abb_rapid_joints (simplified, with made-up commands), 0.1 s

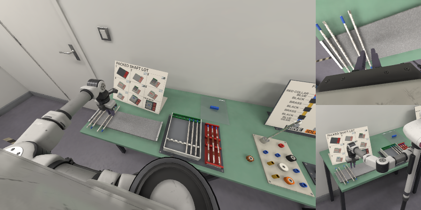R joints -100 93 96 95 87 84 10, 561 431 878, -1 0 -100, -8 -100 0, 17. Torso joints 644. Base. Head 16 49. Camera 245 22 1433, 64 18 -75, 28 -96 0
MoveAbsJ [-100.2,93.0,96.1,94.7,87.4,84.3,10.5], v10, fine, tool0;
g_MoveTo 17.1;
Set_torso [644.3];
Set_base [0.0,0.0,0.0];
Set_head [16.1,48.6];

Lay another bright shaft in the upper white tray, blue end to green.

MoveAbsJ [-99.7,90.5,96.7,91.5,90.0,83.7,8.5], v150, fine, tool0;
Set_torso [652.2];
Set_base [-0.2,0.0,0.0];
